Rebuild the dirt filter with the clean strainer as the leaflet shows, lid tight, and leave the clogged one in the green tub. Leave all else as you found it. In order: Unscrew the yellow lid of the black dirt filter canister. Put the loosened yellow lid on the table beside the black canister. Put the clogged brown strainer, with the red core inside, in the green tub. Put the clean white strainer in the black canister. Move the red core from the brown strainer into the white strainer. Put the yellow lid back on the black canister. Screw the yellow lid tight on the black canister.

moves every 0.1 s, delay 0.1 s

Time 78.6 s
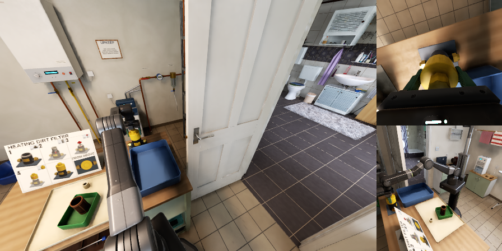C535 R390663450500600500598500522080e414579364

hold
hold
R499502498500510500500
R500502498500522500500
R500502498500536500500
R499502498500547500500
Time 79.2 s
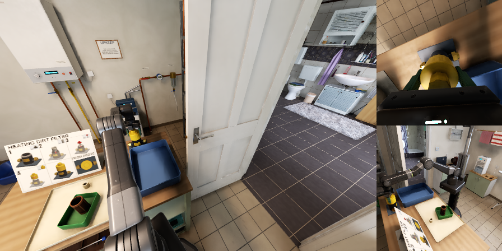C535 R390663450500600500600500500080e414579364

R499502497500552500500
R499502497500554500500
R499501497500554500500
R499501497500554500500
R498501498500554500500
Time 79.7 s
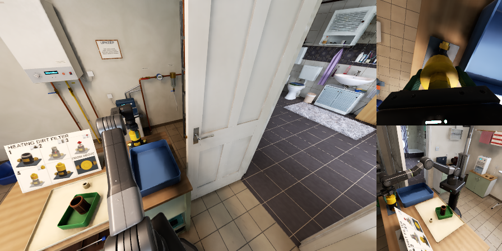C535 R390663450500600500556500417080e414579364

R498501498500554500500
R498501498500554500500
R498501498500554500500
R498501498500553500500
R497501499500553501500
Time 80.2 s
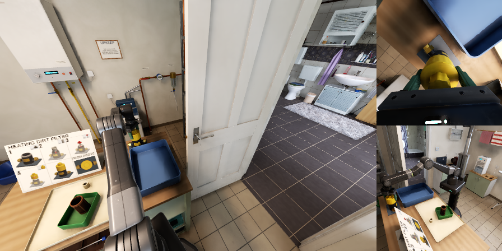C535 R390663450500600500459500409080e414579364

R497501499500554501500
R497501499500554500500
R497501500500554500500
R498501500501554500500
R498500500501554500500
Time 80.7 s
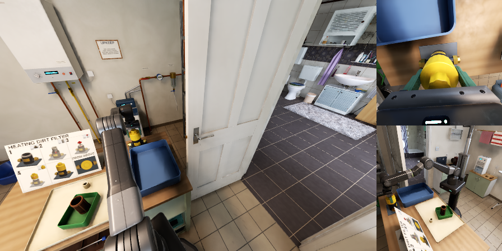C535 R390663450500600499401500485080e414579364

R498500500501554500500
R498500500501554500500
R499500500501554500500
R499500500501554500500
R499500500501553500500
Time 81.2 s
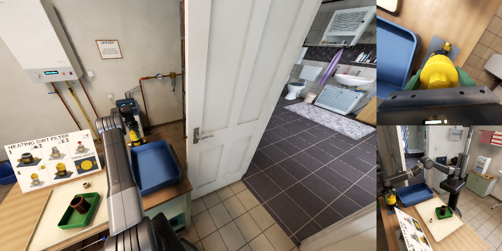C535 R389663449500600500435500576080e414579364

R499500500501553500500
R500500500501554500500
R500500500500554500500
R500500499500554500500
R500500499500554500500
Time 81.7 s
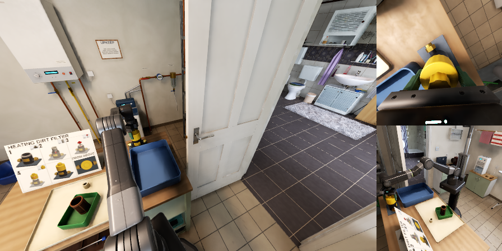C535 R389663450500600500529500596080e414579364

R500499499500550500500
R500499498500531500500
R500499498
hold
R500499498500500500500
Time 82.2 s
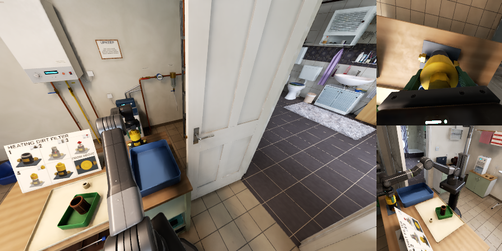C535 R389663450500600500577500564080e414579364

hold
R500500498500500500514
R500500498500500500509
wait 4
R500498499500496500500
R500498499500477500500
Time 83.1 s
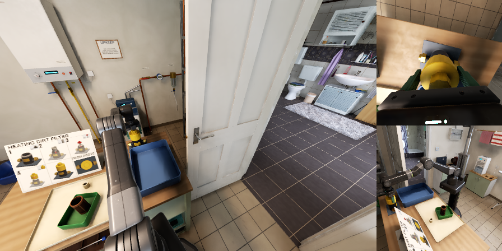C535 R389664450500600500576500565089e414579364

R500499498500456500500
R500499498501447500500
R500499499501445500500
R500498499500445500500
R501499498500445500500
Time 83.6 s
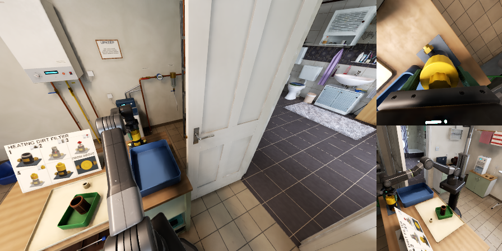C535 R389663450500600500502500600089e414579364

R501499498500445500500
R500498499500445500500
R500499499500445500500
R500499498500445500500
R500499498500444500500
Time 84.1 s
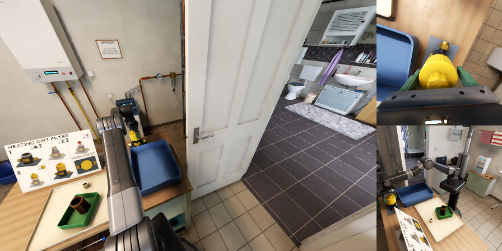C535 R390664450499600500415500552089e414579364

R500499499500444500500
R500499499500445500500
R501499498500445500500
R501499498501445500500
R500499498501445500500
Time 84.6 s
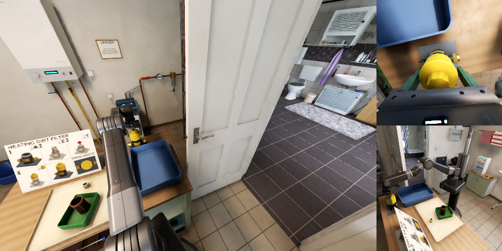C535 R390663450500600499412499452089e414579364

R500499499500445500500
R500499499500445500500
R500499499500445500500
R500499498500445500500
R500499498500445500500
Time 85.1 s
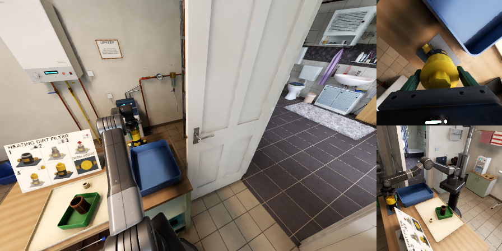C535 R390663450500600499496499400089e414579364

R500499498501449500500
R500499499501468500500
R500499499500488500500
hold
R501499499500501500478
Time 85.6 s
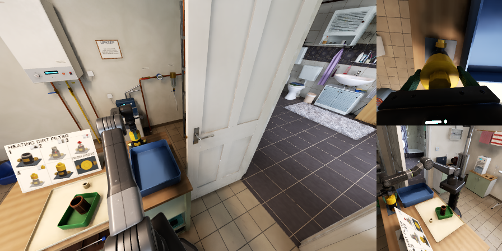C535 R390663450500600499554500416089e414579364

hold
R500499498
hold
hold
hold
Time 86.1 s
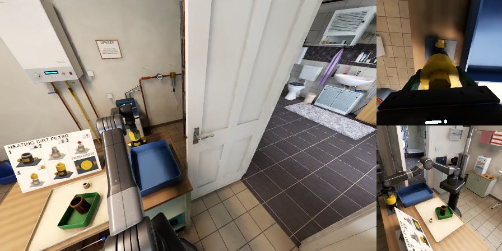C535 R390664450500600499553499415079e414579364

R500499499501503500500
R500499499501523500500
R500499499501544500500
R500499499501553500500
R500499499500555500500
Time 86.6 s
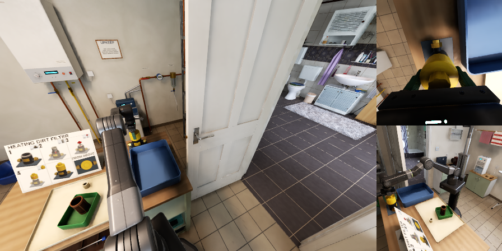C535 R390664450500600499512499401079e414579364

R500499499500555500500
R500499499500555500500
R500499499500555500500
R500499498500555500500
R500499498500555500500
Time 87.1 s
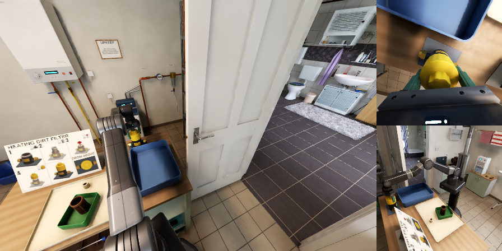C535 R390664450499600500421499439079e414579364

R499499498500555500500
R499499498500555500500
R499499498500555500500
R499499498500555500500
R499499498500556500500
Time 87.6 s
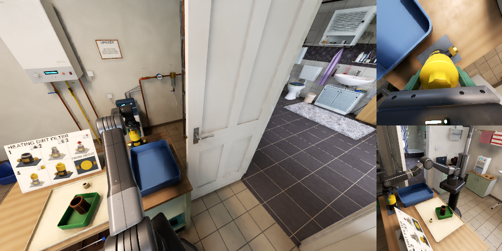C535 R390664450499600500407499538079e414579364

R499499498500556500500
R499499498500555500500
R498499498500555500500
R498499498500555500500
R498499498500555500500
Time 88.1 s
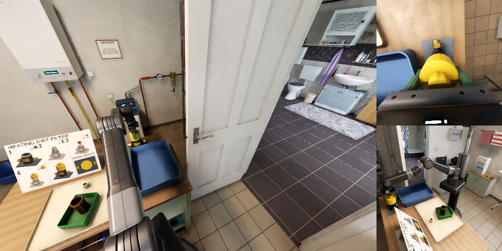C535 R390664450500600500486500599079e414579364

R498499499500555500500
R498499499500555500500
R498499499500551500500
R498499499500532500500
hold
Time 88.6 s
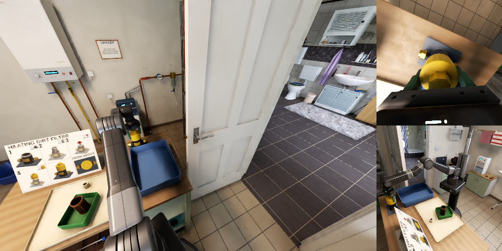C535 R390664450500600500574500567079e414579364

hold
R498499499500500500500
hold
hold
R500499499500500500500
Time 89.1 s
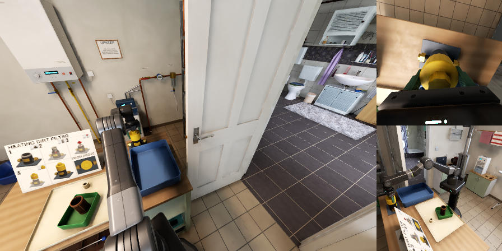C535 R390664450500600500577500563079e414579364

hold
hold
hold
R500499499500500500500
hold
hold
hold
R500499499500500500514
R500499499500500500509
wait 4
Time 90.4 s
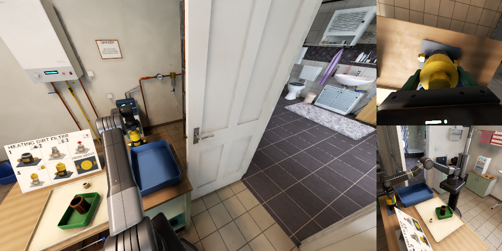C535 R390664450500600500578500563088e414579364

hold
R500499498500484500500
R499498499500462500500
R498498499500449500500
R499499499500445500500
R500499499500445500500
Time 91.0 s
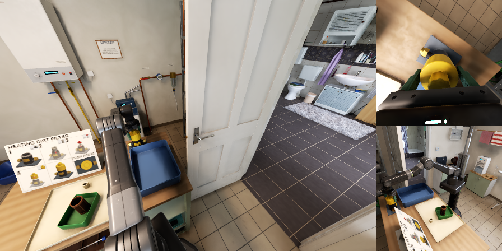C535 R390664450500600500530500595088e414579364

R501499499500445500500
R500499499500445500500
R500499498500445500500
R500499498500445500500
R500499499500445500500
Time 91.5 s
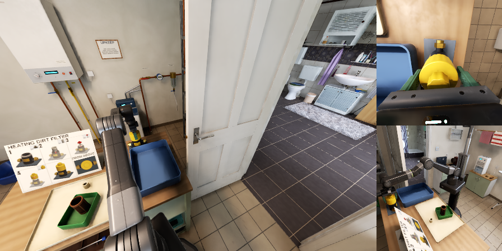C535 R390664450500600500433500575088e414579364

R500499499500445500500
R500499498500444500500
R500499498500444500500
R500499499500445500500
R500499499500445500500
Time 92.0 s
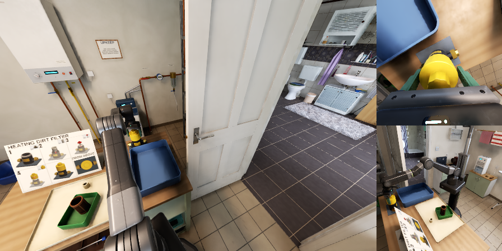C535 R390664450499600500402499480088e414579364

R501499499500445500500
R501499498500445499500
R500499498500445499500
R499499498500445500500
R500499499500445500500
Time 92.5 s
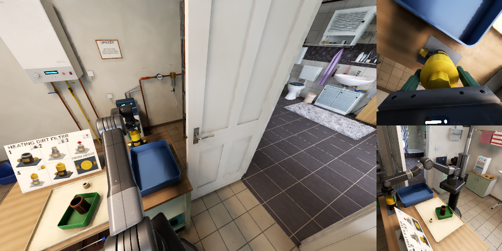C535 R390664450500600499468500405088e414580364

R501499499500445500500
R500499498500445500500
R500499498500459500500
R500499499500482500500
R500499499500496500500
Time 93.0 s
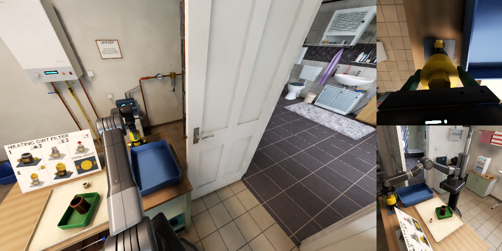C535 R390664450500600499553499415088e414580364

R500499499501500500478
hold
hold
hold
hold
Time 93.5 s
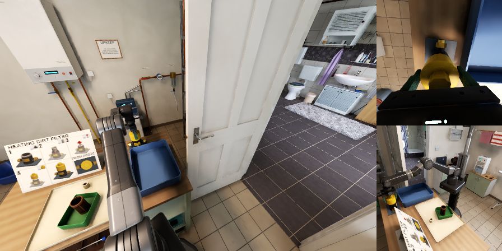C535 R390664450501600500553500415083e414579364

R500499499
hold
R500499499500514500500
R500499499500537500500
R500499499500551501500
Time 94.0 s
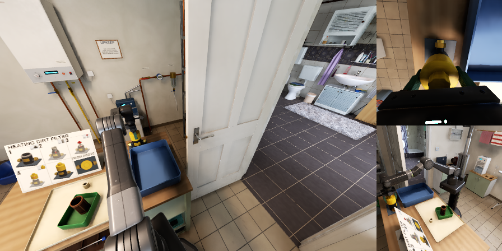C535 R390664450501600500539500408080e414579364

R500499499500555501500
R500499499500555501500
R500499499500555500500
R500499499500555500500
R500499498501555500500
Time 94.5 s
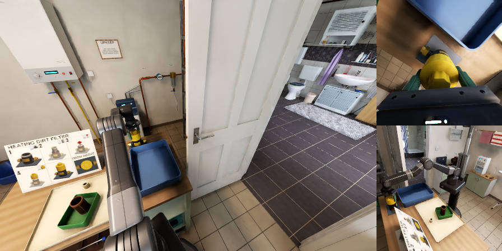C535 R390664450500600499441500419080e414580364

R500499498501555500500
R500499498501555500500
R500499498501555500500
R500499498501555500500
R499499498501555500500
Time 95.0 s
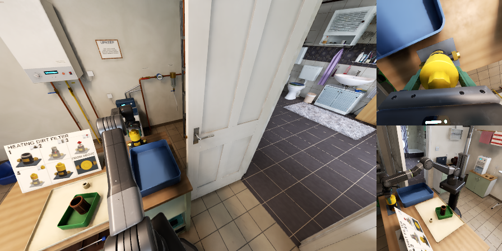C535 R390664450500600499400500509080e414579364

R499499498501556500500
R499499498501556500500
R499499498500555500500
R499499499500555500500
R499499499500555500500
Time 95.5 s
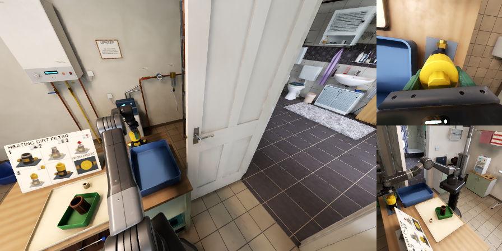C535 R390664450499600500458500591080e414579364

R499499499500555500500
R498499499500555500500
R498499499500555500500
R498499499500555500500
R499499499500540500500
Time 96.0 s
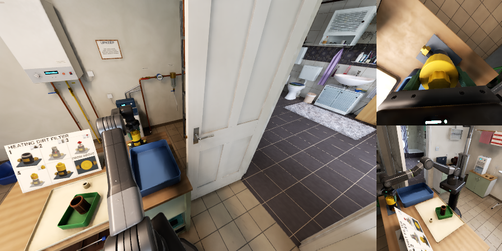C535 R390664450500600500557500582080e414579364

R499499499500518500500
hold
hold
R500499499500500500500
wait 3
R500499499500500500500
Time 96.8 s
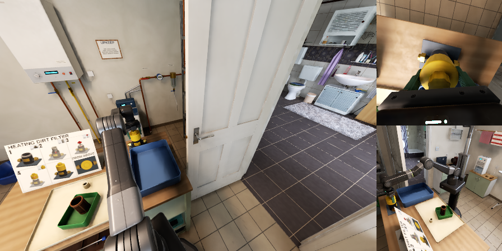C535 R390665450500600500577500563080e414579364

hold
hold
hold
R500499499500500500514
R500499499500500500509
hold
R500499499500499500500
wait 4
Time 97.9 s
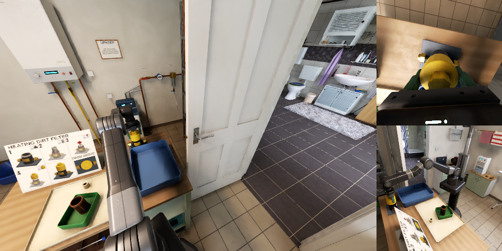C535 R390664450500600500577500564089e414579364

R501499498500499500500
R500499498500483500500
R499499499500462500500
R498499499500450500500
R499499499500446500500
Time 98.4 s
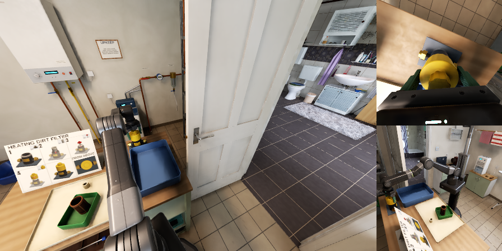C535 R390665450500600500549500587089e414579364

R500499499500446500500
R500499499500446500500
R500499499500446500500
R500499498500447500500
R500499498500447500500
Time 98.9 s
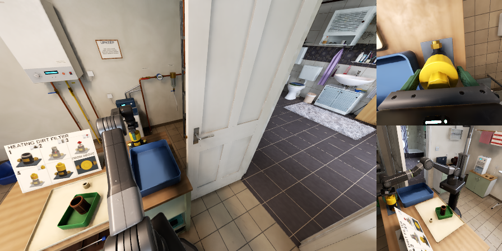C535 R390665450500600500451500587089e414580364

R500498499501446500500
R500499499500446500500
R500499498500446500500
R500499499500447500500
R501498499500447500500
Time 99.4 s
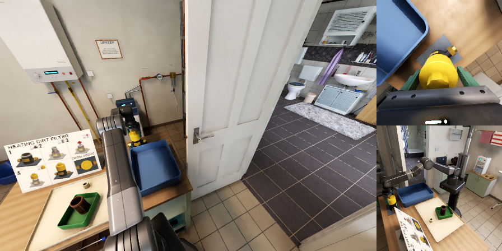C535 R390665450500600500400500505089e414579364

R501499498500446500500
R500500498500446500500
R500499499500446500500
R500499499500446500500
R500499498500447500500
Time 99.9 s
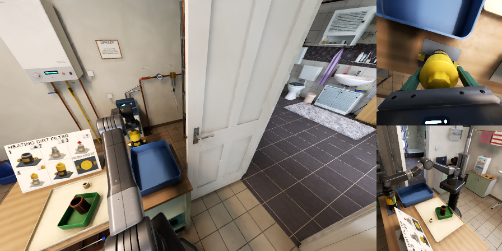C535 R390664450500600499443499418089e414580364

R500499498501447500500
R500499499501446500500
R500499499500447500500
R500499499500463500500
R500499498500484500500
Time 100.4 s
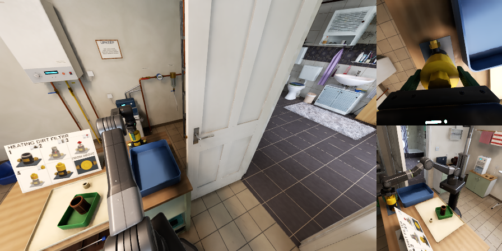C535 R390665450500600499536499407089e414580364

hold
R500499499500500500478
hold
hold
hold
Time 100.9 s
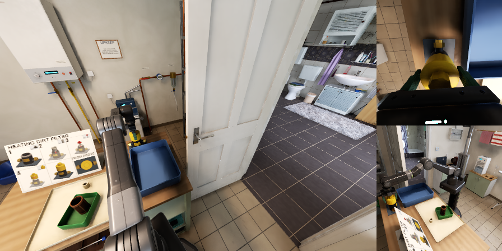C535 R390665450500600499543499410080e414580364

R500499499501501500500
R500499499501517500500
R500500499501539500500
R500501499501551500500
R500501499501554500500
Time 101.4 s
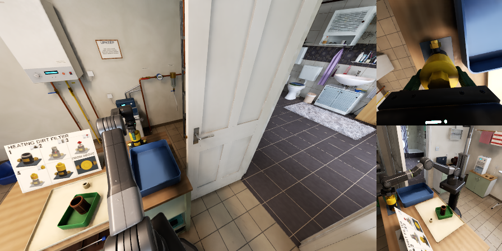C535 R390665450500600499506499400079e414580364

R500502499501555500500
R500503499500555500500
R500503499500555500500
R500503498500555500500
R500503498500555500500
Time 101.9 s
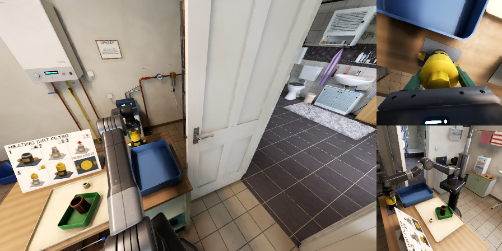C535 R390665450499600499417499444079e414580365

R500503498500555500500
R500503498500555500500
R499503498500555500500
R499503498500555500500
R499503498500554500500
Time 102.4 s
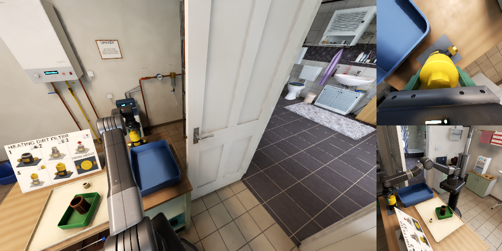C535 R390665450499600500410499543079e414580364

R499503498500554500500
R499503498500555500500
R499503498500553500500
R499503498500550500500
R498503499500543500500
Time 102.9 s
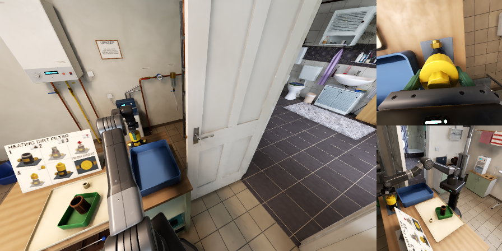C535 R390665450500600501488499599079e414579364

R498503499500534500500
R498503499500526500500
R498503499500519500500
R498503499500512500500
hold
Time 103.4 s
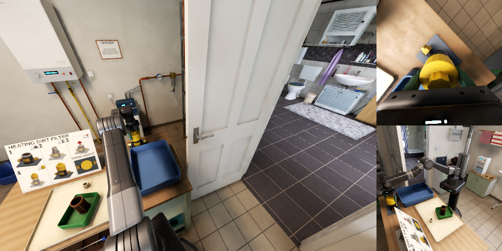C535 R390665450500600501537499593079e414580364

hold
R500501498
R500500499500503500515
hold
hold
hold
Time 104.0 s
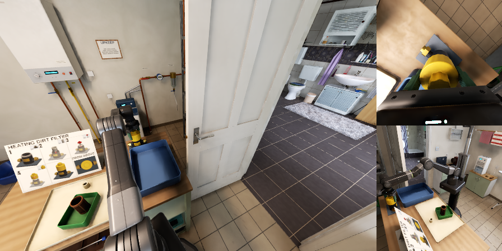C535 R390665450501600500539500592079e414580364

R500499498
R500498498
R500496498500500500506
R500486499500500500500
R500472499
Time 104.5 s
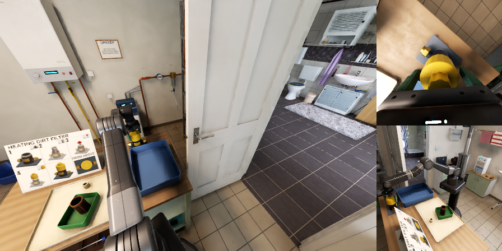C535 R390664450500600500541500591100e414579364

R500457499
R501449497
R503449492
R505454486
R506464485
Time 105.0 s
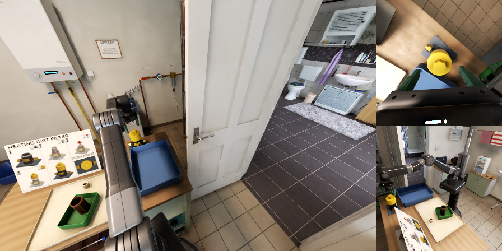C535 R390641448500600500541500591100e417566358

R505476487
R503489493500500500500
R501496497
hold
hold
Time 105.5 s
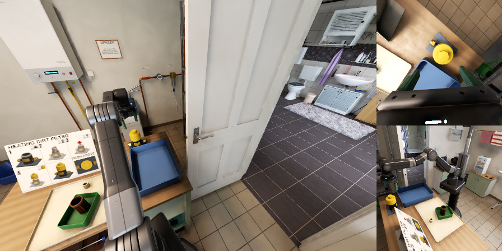C535 R392632444500600500541500591100e418561356

hold
hold
hold
hold
hold
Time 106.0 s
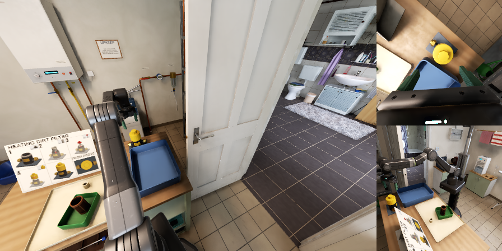C535 R392632444500600500541500591100e418561356

hold
hold
